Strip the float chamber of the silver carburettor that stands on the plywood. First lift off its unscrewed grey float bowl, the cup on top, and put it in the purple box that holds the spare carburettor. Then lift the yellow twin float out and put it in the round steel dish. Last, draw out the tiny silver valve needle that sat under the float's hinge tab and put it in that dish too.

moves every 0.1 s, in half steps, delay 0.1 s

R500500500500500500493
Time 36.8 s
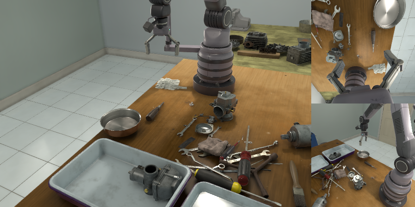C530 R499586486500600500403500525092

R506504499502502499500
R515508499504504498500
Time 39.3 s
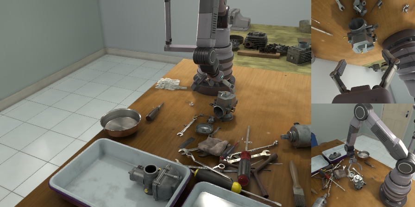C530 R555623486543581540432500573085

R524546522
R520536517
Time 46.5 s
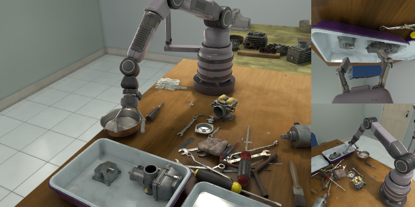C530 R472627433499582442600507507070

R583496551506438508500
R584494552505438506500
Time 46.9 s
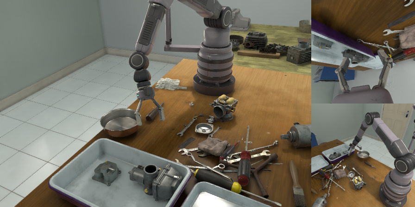C530 R489626444518584449586511549070

R581496552506440508500
R579494552506440508500
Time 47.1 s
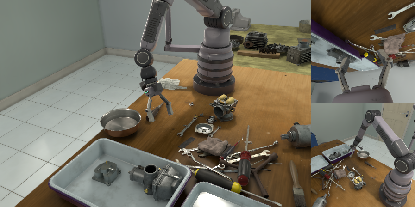C530 R498626449526586456573512567070

R581494552507440505500
R579496552507440505500
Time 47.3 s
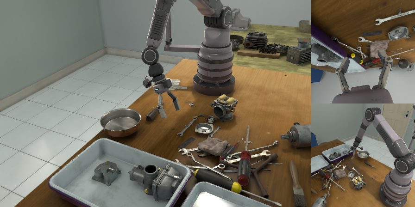C530 R506625455532588464557513581070

R579496552506440508500
R579494552505440506500
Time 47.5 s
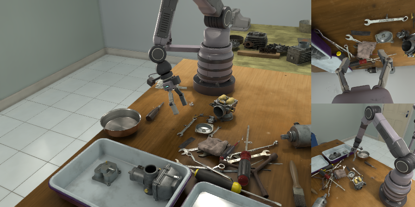C530 R514625460537589474538511592070

R581494552505440506500
R581494552505440506500
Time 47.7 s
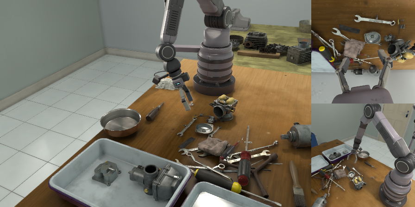C530 R523624465539591484517511598070

R579494552506440508500
R579494552506440508500
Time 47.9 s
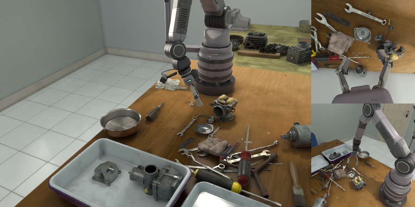C530 R531624471539592494495509599070

R579496552505440506500
R578494551505442506500
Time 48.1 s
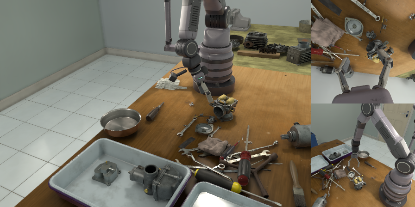C530 R539623476537593504473506596070

R569496546505448506500
R559496538504456505500
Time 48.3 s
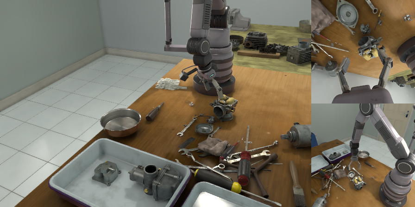C530 R547623482533594513453504588070

R539498525504470503500
R523498515504482503500
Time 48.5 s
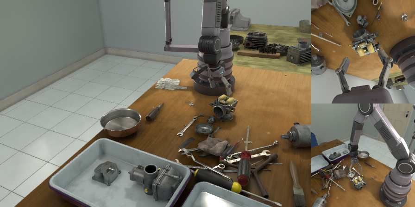C530 R554622486528594520439501580070

R511498508501492502500
R504498503500496500500
